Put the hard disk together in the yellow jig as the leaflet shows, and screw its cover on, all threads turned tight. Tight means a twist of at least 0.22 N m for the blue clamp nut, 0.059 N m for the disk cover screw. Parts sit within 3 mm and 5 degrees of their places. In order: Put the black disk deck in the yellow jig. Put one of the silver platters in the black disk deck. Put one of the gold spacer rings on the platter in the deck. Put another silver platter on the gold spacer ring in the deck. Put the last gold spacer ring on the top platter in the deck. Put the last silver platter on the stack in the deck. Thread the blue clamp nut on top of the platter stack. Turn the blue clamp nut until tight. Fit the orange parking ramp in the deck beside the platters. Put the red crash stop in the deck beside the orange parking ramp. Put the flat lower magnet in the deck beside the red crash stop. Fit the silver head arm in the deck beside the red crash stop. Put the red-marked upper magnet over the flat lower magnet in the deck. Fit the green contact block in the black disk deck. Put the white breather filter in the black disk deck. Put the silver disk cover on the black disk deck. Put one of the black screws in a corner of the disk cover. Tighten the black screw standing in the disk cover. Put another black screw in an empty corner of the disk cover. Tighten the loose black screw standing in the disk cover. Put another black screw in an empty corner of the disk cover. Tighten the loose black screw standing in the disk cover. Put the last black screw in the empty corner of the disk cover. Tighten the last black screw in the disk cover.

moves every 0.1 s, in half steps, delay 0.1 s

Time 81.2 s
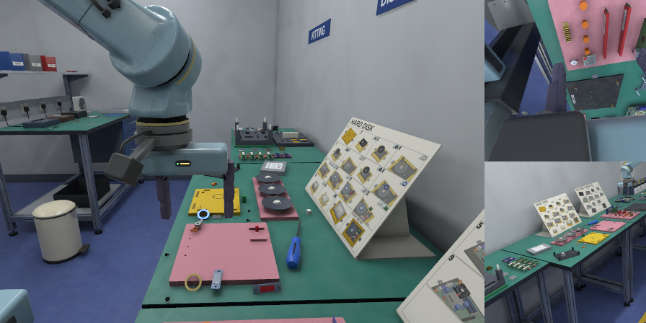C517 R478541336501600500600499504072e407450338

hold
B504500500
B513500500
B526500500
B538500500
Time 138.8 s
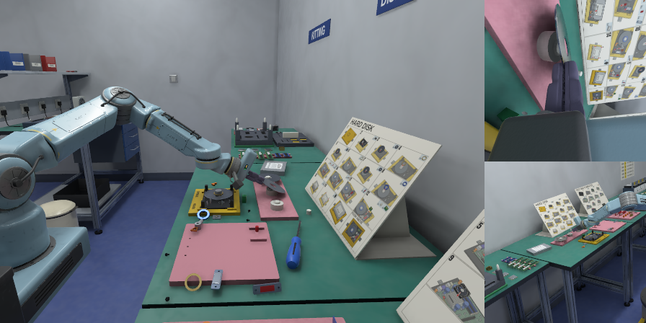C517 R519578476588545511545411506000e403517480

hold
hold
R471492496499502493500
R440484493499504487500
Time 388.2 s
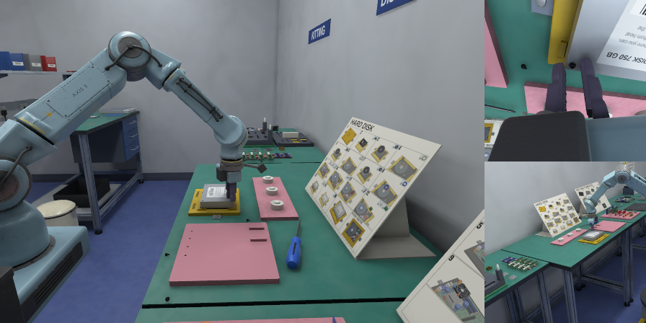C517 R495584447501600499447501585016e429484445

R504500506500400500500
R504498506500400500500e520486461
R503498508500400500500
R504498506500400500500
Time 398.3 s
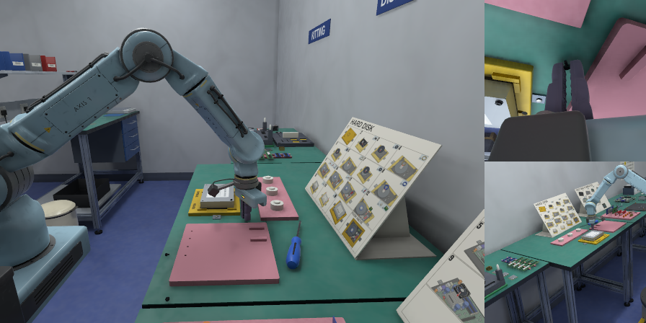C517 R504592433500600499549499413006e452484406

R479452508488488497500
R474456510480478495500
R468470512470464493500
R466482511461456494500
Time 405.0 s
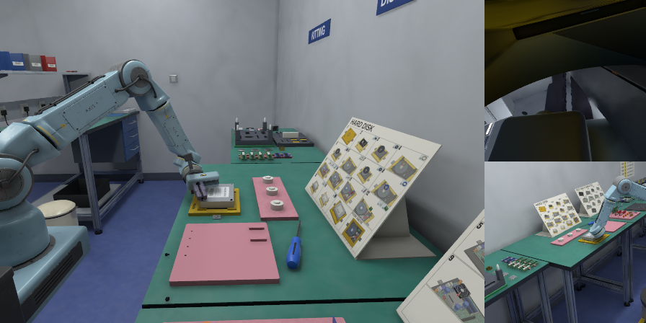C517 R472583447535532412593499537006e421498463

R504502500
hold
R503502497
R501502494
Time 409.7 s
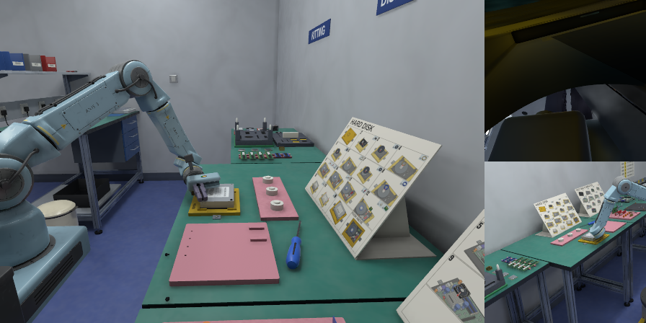C517 R472583446535532412593499537005e421498463

R497502501
hold
R500504500
hold
hold
hold
R500502500
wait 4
R501502498
R498502499
R497502501
hold
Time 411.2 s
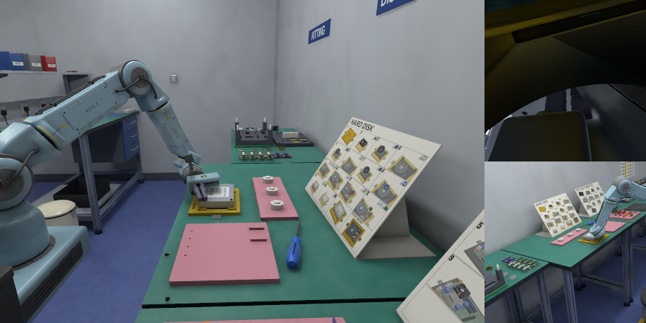C517 R472583446535532412593499537005e421498463

R499502502
hold
R500502504
R501502503
R504502502502498501500
hold
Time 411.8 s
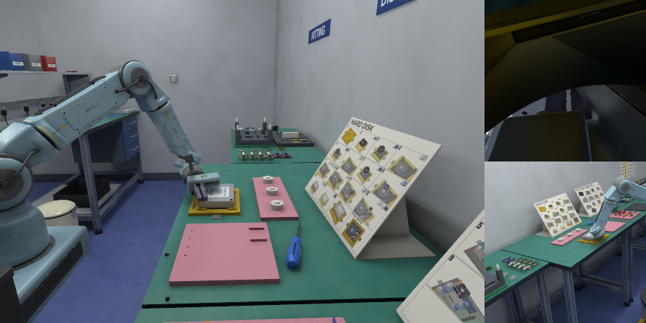C517 R472583446535532412593499537005e421498463

R502502501
R501502498
hold
R500502496
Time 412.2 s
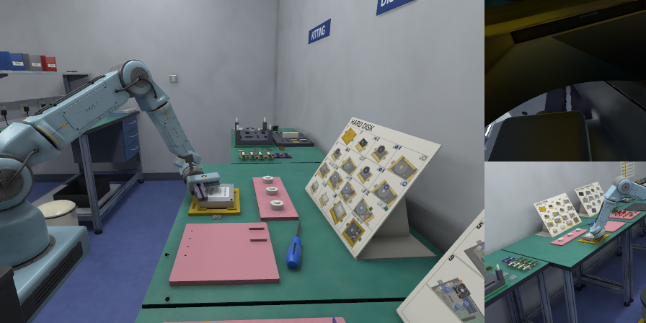C517 R472583446536532412593499538005e421498463

R498502495
R497502497
R496502498
hold
R494502499
R493502501
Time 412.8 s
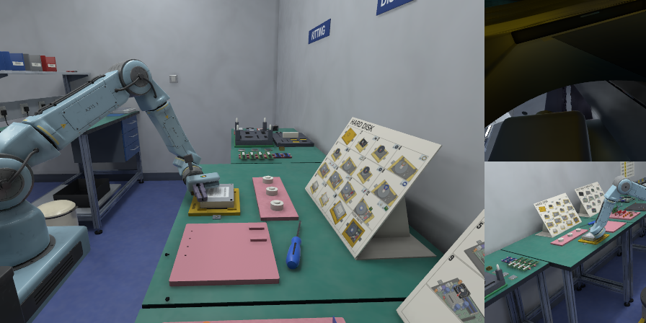C517 R472583445536532412593499538005e421497463

R494502504
R497502503500500500500
R498502504500498500500
R501502503
R503502503
R504502502
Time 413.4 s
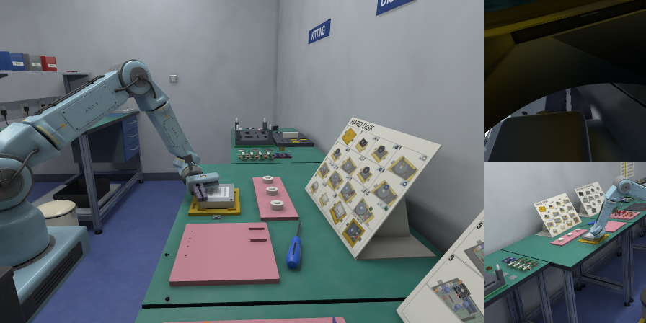C517 R472583446537531413592499538005e420498463

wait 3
R500502500
R502502501
R503502503
R502502505
R502502505
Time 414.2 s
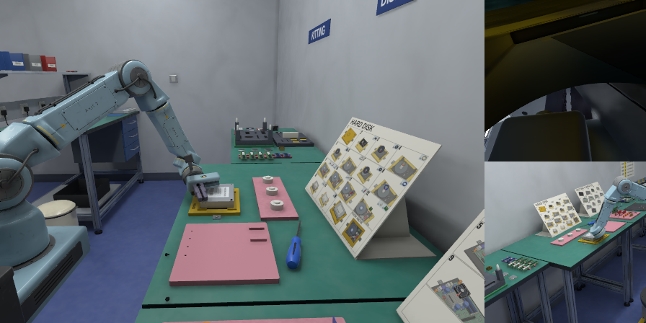C517 R473583446537532413592499538005e421498463

R505502504
R506502507
R500500500500500500500
hold
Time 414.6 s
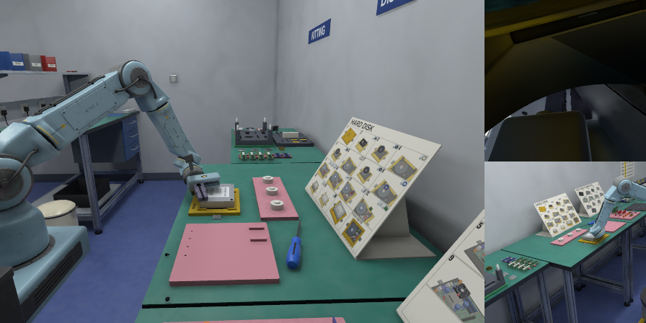C517 R473583446536531412593499538005e421498463

hold
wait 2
R500500500500500500510
hold
R498500499
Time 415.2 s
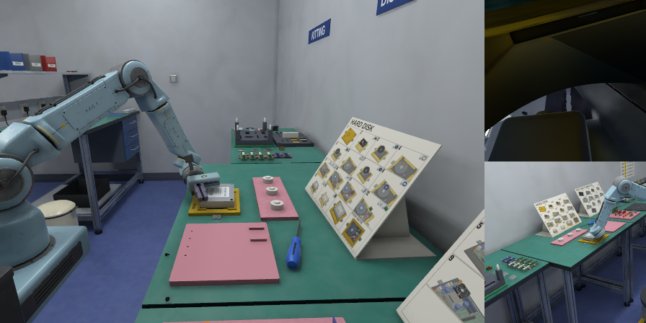C517 R473583446536531412592499538006e420498463

hold
hold
hold
R500494500
R497490501502498501500
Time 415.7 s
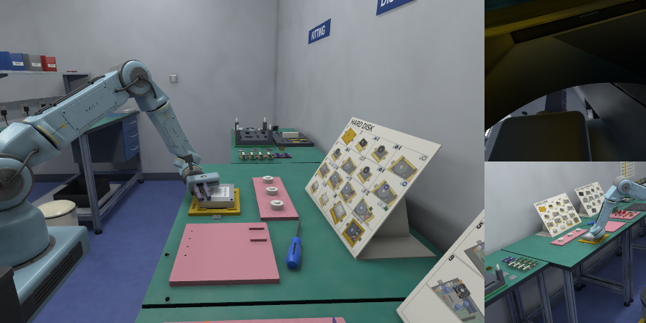C517 R472583446536532412592499538016e420498463

R495490506516484507500
R493492510532470517500
R496494505543458526500
R500500500548452535500
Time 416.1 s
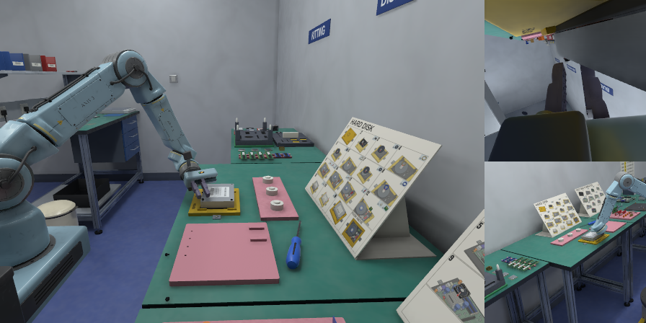C517 R472581447544544421588500548016e419489458

R501504498549448542500
R501504498549444548500
R502502501540448548500
R502500501529458544500
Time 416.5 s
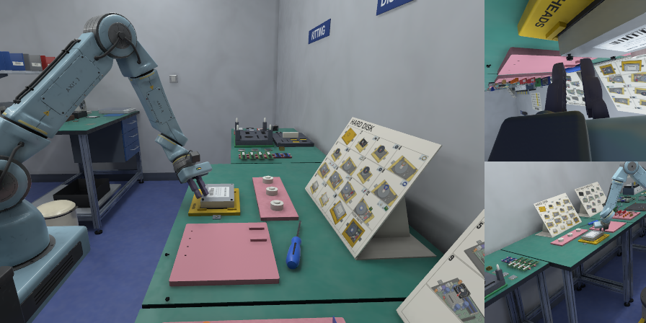C517 R472582447547579462562501578016e422471436

R504502502522464538500
R503500499520466538500e551498407
R503502497516468538500
R505502498513468539500
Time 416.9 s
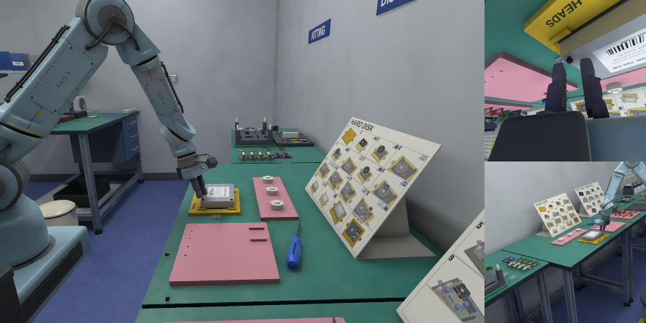C517 R471583447527595488537501593016e430466416

R504500502510472535500
R503500499507478527500
R500502500503486517500
hold
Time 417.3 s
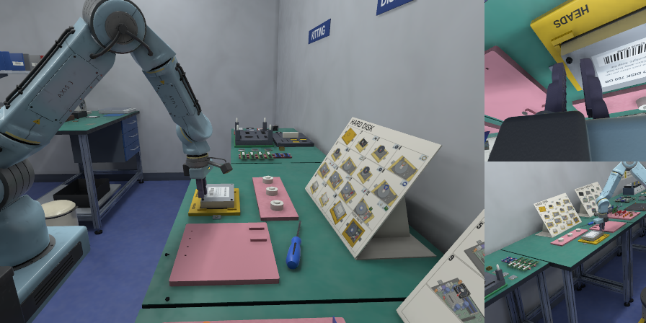C517 R472583447505600499517500599016e441471401

hold
hold
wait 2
R501506498
R502510496501502503500
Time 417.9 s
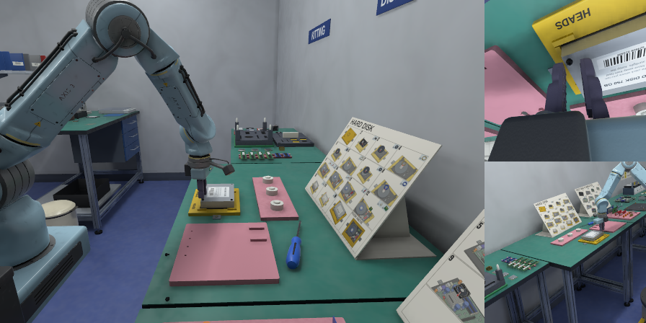C517 R472583447502600499514500599016e442472399

R502510496501504503500
R501508498499504502500
R498508499
R500506500500502500500
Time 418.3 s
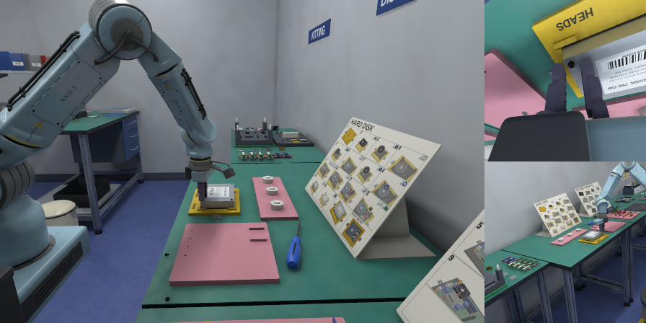C517 R472585446500600500516500599016e444473399

R500504500
R499504502
R500504500
R500502500
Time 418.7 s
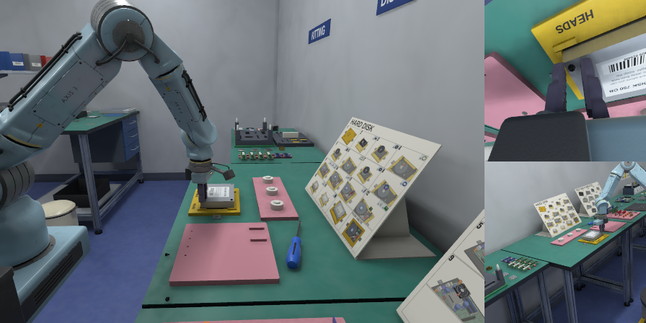C517 R472586446500600499517501598016e444474400

R500502500500500500497
hold
hold
hold
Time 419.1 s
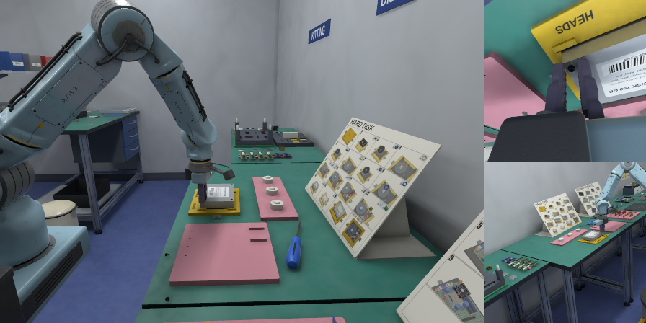C517 R472586446500600500517500598013e444474400

R501500503500500500497
R500498504500500500490
R500498504500500500490
hold
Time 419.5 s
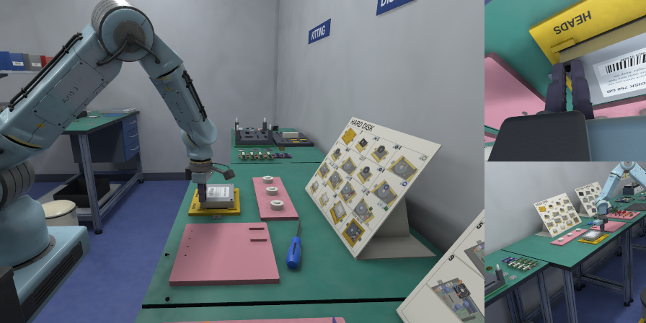C517 R472586447500600500517500598006e444474400

R499500502
R499500502500504500500
R499500502500528500500
R499502502500558500500
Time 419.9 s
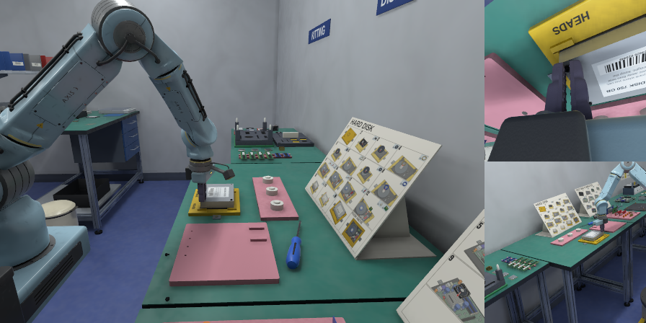C517 R472586447500600499521501598005e444474400

R497502501500586500500
R497500501500606500500
R499500502498614499500
R498500504498616499500
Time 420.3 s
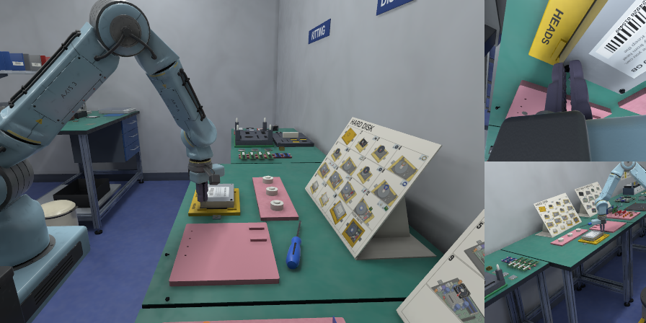C517 R472586447500600500578500563005e441472406

R500500504500616500500
R500500504499614502500e483496532
R501500503499614502500
R501500503498616499500
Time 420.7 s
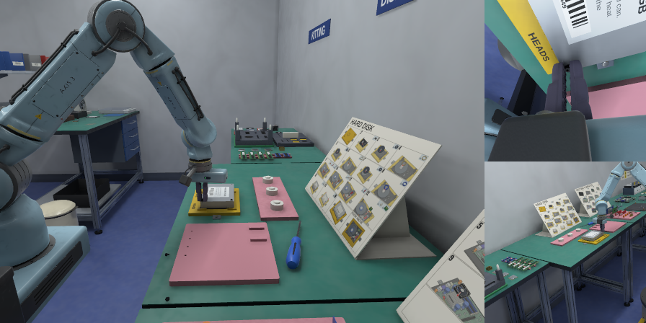C517 R472586448500600500598500481005e436470413

R501500503497618501500
R503500503499616502500
R504502502499616502500
R502502501499616502500
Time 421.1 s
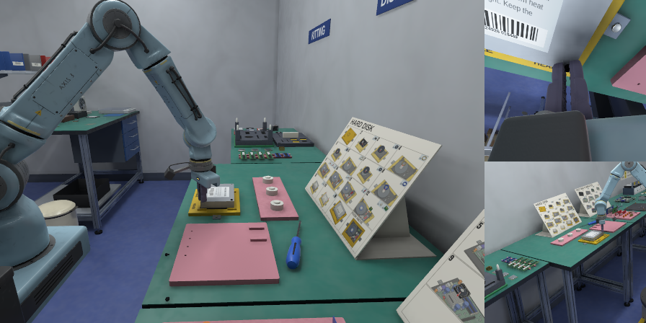C517 R472586448500600499558499418005e431469421

R503502499499616502500
R503502499499618502500e483506534
R503502499499618502500
R502502496499616502500
